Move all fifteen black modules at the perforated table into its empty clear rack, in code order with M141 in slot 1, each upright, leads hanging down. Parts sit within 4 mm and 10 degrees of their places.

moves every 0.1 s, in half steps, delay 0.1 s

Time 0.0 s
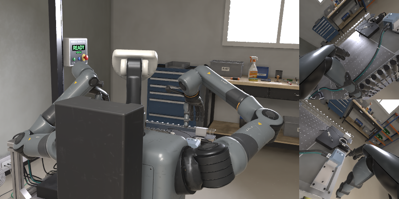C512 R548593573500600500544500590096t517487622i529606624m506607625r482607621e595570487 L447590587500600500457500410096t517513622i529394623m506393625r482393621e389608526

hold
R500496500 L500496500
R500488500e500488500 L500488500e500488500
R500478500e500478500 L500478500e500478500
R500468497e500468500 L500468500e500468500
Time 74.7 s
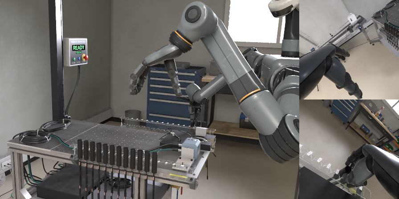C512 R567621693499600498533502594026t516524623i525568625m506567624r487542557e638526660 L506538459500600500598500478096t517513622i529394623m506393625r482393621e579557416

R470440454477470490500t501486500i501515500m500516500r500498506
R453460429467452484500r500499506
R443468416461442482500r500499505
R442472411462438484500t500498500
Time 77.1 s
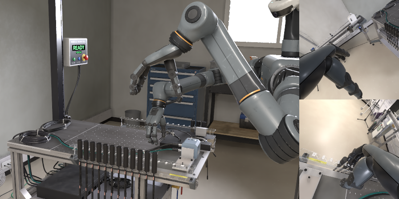C512 R511615566507600503454506412056t517510623i527583625m506583624r487540566e588554642 L506539459500600500598500478096t517513622i529394623m506393625r482393621e579557416

R488520453489470521500
R493514470492482514500
R497508485497492508500
hold
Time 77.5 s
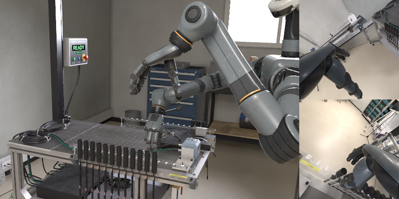C512 R509617560498600499465498407056t517510623i527583625m506583624r487540566e586558639 L506539459500600500598500478096t517513622i529394623m506393625r482393621e579557416

R502500501
hold
hold
hold
R500510500t500506500i499494500m500495500
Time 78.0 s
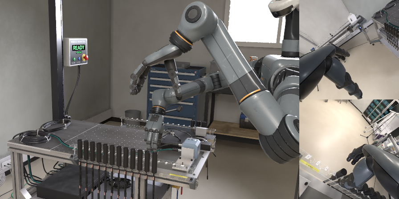C512 R509617560498600499464498407056t517510623i527583625m506583624r487540566e586558639 L506539459500600500598500478096t517513622i529394623m506393625r482393621e579557416

R498522499500498500500t500512500i499489500m500489500
R498536499t500512500i499488500m500488500
R500540500t500511500i499488500m500488500
R500536500t500509500i499488500m500488500
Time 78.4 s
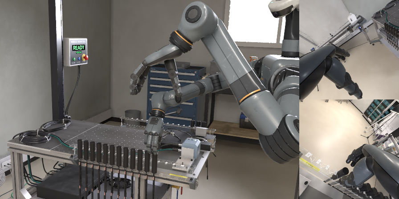C512 R509623560498600499465499406033t517522624i526571625m506572624r487540566e586561637 L506539459500600500598500478096t517513622i529394623m506393625r482393621e579557416

R499526502t500509500i499494500m500495500
R502516501t500503500i500495500m500495500
R501506498t501505499i500496499m500498499
R497498490t502518494i499489496m500491496r500500498
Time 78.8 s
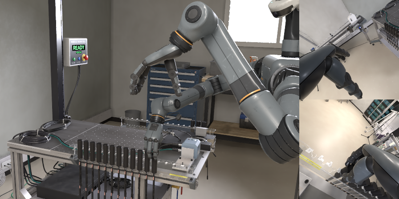C512 R509627560498600499465498406020t517527624i525564625m506564625r487540566e586563636 L507538459500600500598500478096t517513622i529394623m506393625r482393621e579557416

R492492481t503530488i499484494m500487494r500500497
R489490474r500500497
R489490471t503530488i499482494m500485494r500500497
R491492473r500500497
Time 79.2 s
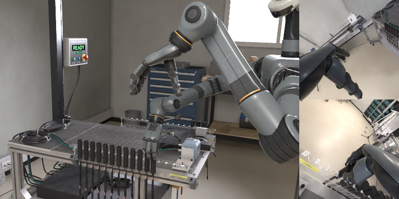C512 R507626556498600499465499406017t516529623i525563625m506563624r487540563e583563633 L506539459500600500598500478096t517513622i529394623m506393625r482393621e579557416

R491494473t504528489i499483494r500500497
R491498473t504526490i499484494m500486494r500500497
R491498476t504524492i499486495m500488495e485496483
R495498486t503522493i499487496m500489496r500501498
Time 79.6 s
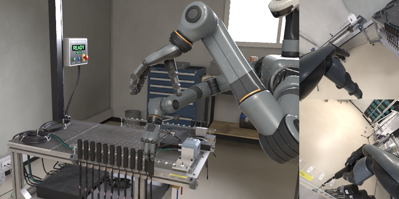C512 R505625549498600499465499406017t517529623i525563625m506563624r487540559e580563629 L506538459500600500598500478096t517513622i529394623m506393625r482393621e579557416

Rt503520493m500490496r500501498
Rt502520494i499488496
Rt502518494m500491496r500501499
R500500500i499489496
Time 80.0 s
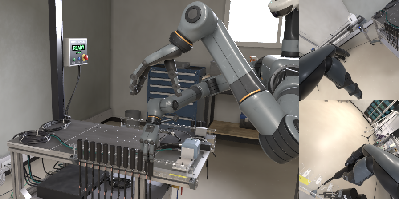C512 R505625549498600499465499406018t517528623i525563625m506563625r487541557e579563629 L506539459500600500598500478096t517513622i529394623m506393625r482393621e579557416

Rr500501499
Rt503521493i499488496m500490496
Rt503524492i499487495m500489495
Rt503525491i499486495m500488495
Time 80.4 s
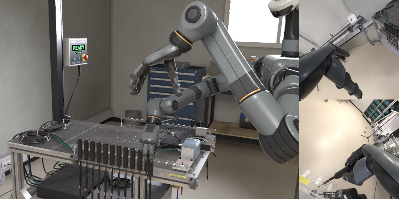C512 R505625549498600499465498406018t517528623i525562625m506562624r486542556e579563629 L506539459500600500598500478096t517513622i529394623m506393625r482393621e579557416

hold
Rt503526491
hold
Rt503525491
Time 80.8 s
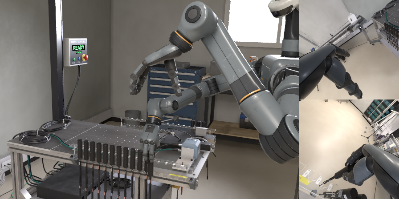C512 R505625549498600499465498406017t517528623i525562625m506562624r486542556e579563629 L506539459500600500598500478096t517513622i529394623m506393625r482393621e579557416

hold
Rt503524492m500489495
hold
hold
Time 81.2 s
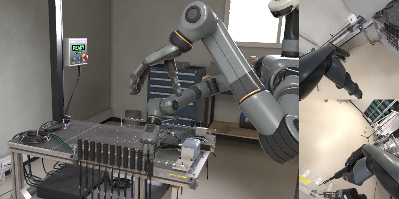C512 R505625549498600499465498406017t517528623i525562625m506562624r486542556e579563629 L506539459500600500598500478096t517513622i529394623m506393625r482393621e579557416

R500484497500502500500
R498466493499504502500
R496442492498506503500
R496422489498512503500t503523493i499487496
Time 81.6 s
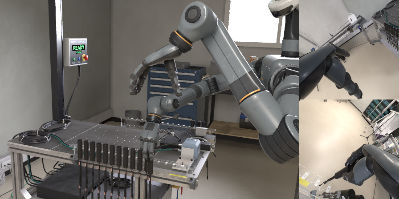C512 R504618547497600498463497407017t517528623i525562625m506562624r486542556e579561630 L506539459500600500598500478096t517513622i529394623m506393625r482393621e579557416

R498404493499520502500
R500394497500526500500
R500388500500528500500t503522493m500490496
R502390501500530500500i499488496e496452515
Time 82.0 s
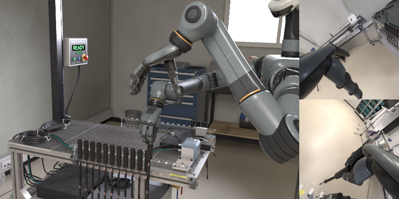C512 R504599546496600498449496414017t517528623i525562625m506562624r486542556e579553634 L506539459500600500598500478096t517513622i529394623m506393625r482393621e579557416

R502390501500530500500t502521493e494448511
R502388501500530500500m500491496
R502388501500530500500
R502390501500530500500
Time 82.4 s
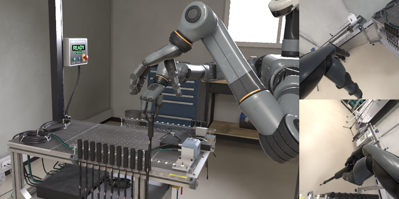C512 R505575547496600498431496427017t517528623i525562625m506562624r486542556e578543636 L506539459500600500598500478096t517513622i529394623m506393625r482393621e579557416

R502390507500532500500
R506392515500532500500
R510398530500534500500
R516408545500536500500e515444514
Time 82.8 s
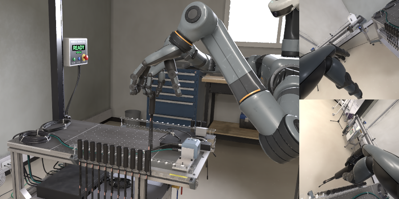C512 R506552549495600498416495446017t517528623i525562625m506562624r486542556e577532636 L506539459500600500598500478096t517513622i529394623m506393625r482393621e579557416

R521424564500538500500
R526440581500538500500
R531460591500536497500
R532478600500534497500
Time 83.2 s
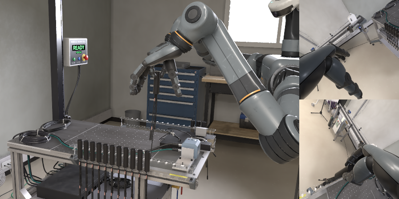C512 R511536564495600499404495472017t517528623i525562625m506562624r486542556e586524643 L506539459500600500598500478096t517513622i529394623m506393625r482393621e579557416

R533492606501530498500
R530500606501528498500
R526502608501528498500
R520502609501528498500e580486534
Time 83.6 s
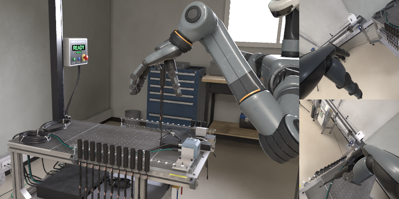C512 R518535590496600500400496497017t517528623i525562625m506562624r486542556e602523653 L506539459500600500598500478096t517513622i529394623m506393625r482393621e579557416

R515502609498530499500
R512502610498530499500
R513502608501528498500
R515500609501528498500
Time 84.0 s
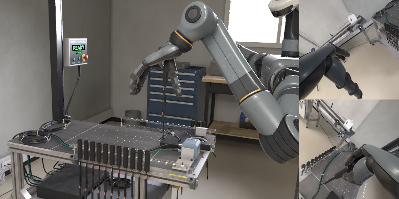C512 R521535610496600499401496517017t517528623i525562625m506562624r486542556e618520658 L506538459500600500598500478096t517513622i529394623m506393625r482393621e579557416

R519500607501530498500
R524500607500530500500
R527500606500530500500
R531500604500530500500
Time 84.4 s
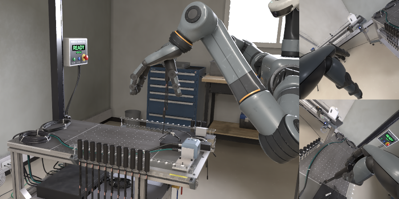C512 R526536637497600500409497541017t517528623i525562625m506562624r486542556e632516658 L506539459500600500598500478096t517513622i529394623m506393625r482393621e579557416

R535498602500530500500
R541498602501530498500
R545498600501530498500
R549500598500530500500
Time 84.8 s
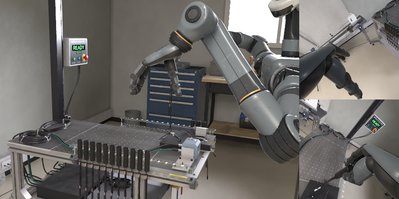C512 R533536657497600500418498558017t517528623i525562625m506562624r486542556e644509654 L506539459500600500598500478096t517513622i529394623m506393625r482393621e579557416

R551500597500528500500
R556498595501528498500
R560498593501530498500e535482481
R559500591500530500500
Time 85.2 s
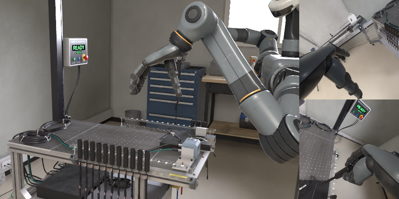C512 R546536680498600500435498576017t517528623i525562625m506562624r486542556e653503649 L506538459500600500598500478096t517513622i529394623m506393625r482393621e579557416

R560506589500530500500
R560514586501532498500
R555530580501536498500
R548550572501538498500
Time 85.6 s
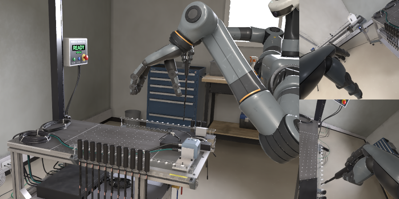C512 R559539699498600500456499590017t517528623i525562625m506562624r486542556e657500646 L507538459500600500598500478096t517513622i529394623m506393625r482393621e579557416

R537572556501538498500
R525588539501538498500
R513600523501536498500
R506606509503532500500
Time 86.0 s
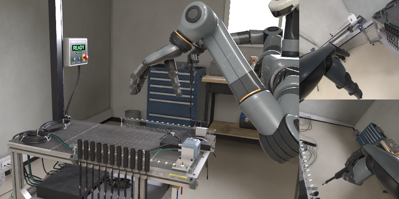C512 R565558709499600500482500598017t517528623i525562625m506562624r486542556e654502648 L506538459500600500598500478096t517513622i529394623m506393625r482393621e579557416

R500608500502530501500
R498608496500530500500
R496608495501530498500
R497608498501530498500
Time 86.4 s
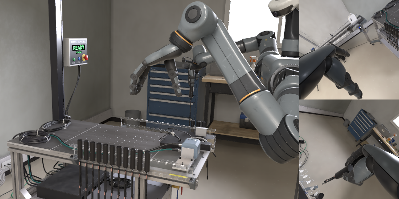C512 R564579709499600500502500600017t517528623i525562625m506562624r486542556e648510654 L506538459500600500598500478096t517513622i529394623m506393625r482393621e579557416

R497608498500530500500
R496608495500528500500
R496608495500526500500
R498606493502524501500
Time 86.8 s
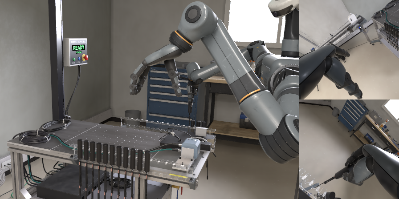C512 R563606708499600499527501596017t517528623i525562625m506562624r486542556e639524659 L506538459500600500598500478096t517513622i529394623m506393625r482393621e579557416

R497598490503516500500
R497586488501506498500t504521493
R496564489500502500500e482534501
R498540493e486520502
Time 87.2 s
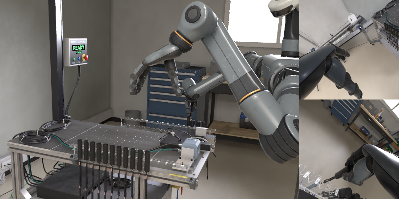C512 R562624706500600500534500594017t517528623i525562625m506562624r486542556e634536660 L506539459500600500598500478096t517513622i529394623m506393625r482393621e579557416

R498518496e493506500
hold
hold
hold
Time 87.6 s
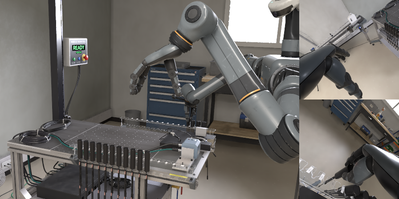C512 R562627705499600500534500594017t518528623i525562625m506562624r486542556e633537660 L506538459500600500598500478096t517513622i529394623m506393625r482393621e579557416

hold
Rt501521493
hold
hold
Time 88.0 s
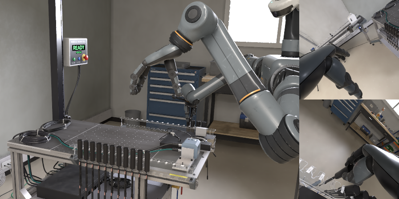C512 R562627705499600500534500594017t517528623i525562625m506562624r486542556e633537660 L506539459500600500598500478096t517513622i529394623m506393625r482393621e579557416

hold
hold
hold
hold
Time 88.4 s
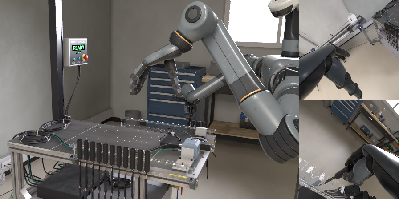C512 R562627705499600500534500594017t517528623i525562625m506562624r486542556e633537660 L506538459500600500598500478096t517513622i529394623m506393625r482393621e579557416

R497498490
R495498481500500503500
R492498474
R491498473
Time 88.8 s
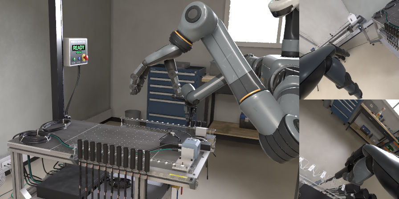C512 R561627703498600500534501594017t517528623i525562625m506562624r486542556e633536660 L506538459500600500598500478096t517513622i529394623m506393625r482393621e579557416

R489498471
R489500474
R493504482
R497506490
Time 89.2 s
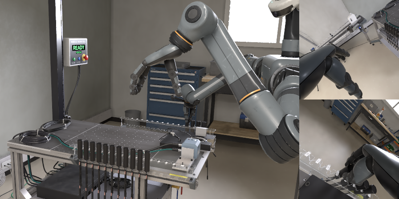C512 R559627697498600500534501594017t517528623i525562625m506562624r486542556e632537660 L506539459500600500598500478096t517513622i529394623m506393625r482393621e579557416

hold
R501502498
hold
R500500500
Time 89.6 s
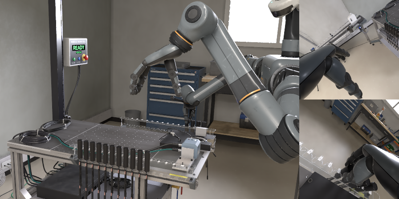C512 R559628696498600500534501594017t517528623i525562625m506562624r486542556e632538660 L506538459500600500598500478096t517513622i529394623m506393625r482393621e579557416

hold
hold
hold
hold
